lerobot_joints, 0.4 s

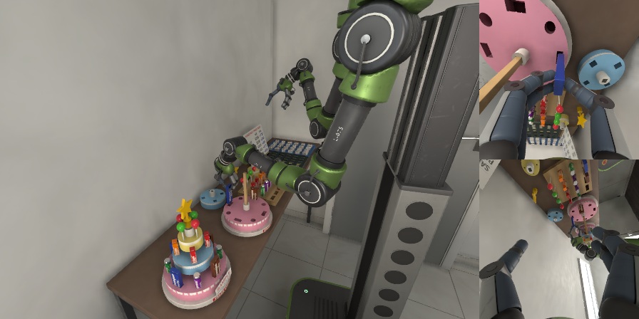R joints 57 16 131 -132 107 19, 409 -440 1262, 31 53 -79, -87 50 0, 100, tips 0 -59 146, 12 58 147, -12 58 147. L joints -26 8 94 -5 -61 -156, 535 -18 975, -2 -18 -98, 99 -12 0, 9, tips 0 13 145, 12 -13 147, -12 -13 147. Torso joints 785. Base. Camera 172 773 1514, 32 -85 -42, -94 -34 -5
{"right_j1.pos": 56.8, "right_j2.pos": 15.6, "right_j3.pos": 130.5, "right_j4.pos": -131.8, "right_j5.pos": 107.4, "right_j6.pos": 19.1, "right_grip.pos": 79, "right_thumb_x.pos": 0.0, "right_thumb_y.pos": -58.9, "right_thumb_z.pos": 145.7, "right_index_x.pos": 11.5, "right_index_y.pos": 57.9, "right_index_z.pos": 146.7, "right_middle_x.pos": -11.5, "right_middle_y.pos": 57.9, "right_middle_z.pos": 146.7, "left_j1.pos": -26.0, "left_j2.pos": 7.8, "left_j3.pos": 94.3, "left_j4.pos": -5.3, "left_j5.pos": -61.3, "left_j6.pos": -156.4, "left_grip.pos": 7, "left_thumb_x.pos": 0.0, "left_thumb_y.pos": 13.5, "left_thumb_z.pos": 145.1, "left_index_x.pos": 11.5, "left_index_y.pos": -13.1, "left_index_z.pos": 146.6, "left_middle_x.pos": -11.5, "left_middle_y.pos": -13.1, "left_middle_z.pos": 146.5, "t1.pos": 785.5, "forward.pos": 0.0, "left.pos": 0.0, "turn_left.pos": 0.0}

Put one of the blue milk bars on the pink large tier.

{"right_j1.pos": 56.8, "right_j2.pos": 15.5, "right_j3.pos": 130.5, "right_j4.pos": -131.8, "right_j5.pos": 107.4, "right_j6.pos": 19.1, "right_grip.pos": 79, "right_thumb_x.pos": 0.0, "right_thumb_y.pos": -59.5, "right_thumb_z.pos": 145.7, "right_index_x.pos": 11.5, "right_index_y.pos": 57.5, "right_index_z.pos": 147.0, "right_middle_x.pos": -11.5, "right_middle_y.pos": 57.6, "right_middle_z.pos": 147.0, "left_j1.pos": -26.0, "left_j2.pos": 8.5, "left_j3.pos": 93.1, "left_j4.pos": -5.3, "left_j5.pos": -62.0, "left_j6.pos": -156.8, "left_grip.pos": 0, "left_thumb_x.pos": 0.0, "left_thumb_y.pos": 5.0, "left_thumb_z.pos": 141.9, "left_index_x.pos": 11.5, "left_index_y.pos": -5.3, "left_index_z.pos": 143.7, "left_middle_x.pos": -11.5, "left_middle_y.pos": -5.3, "left_middle_z.pos": 143.7, "t1.pos": 785.5, "forward.pos": 0.1, "left.pos": 0.0, "turn_left.pos": 0.0}
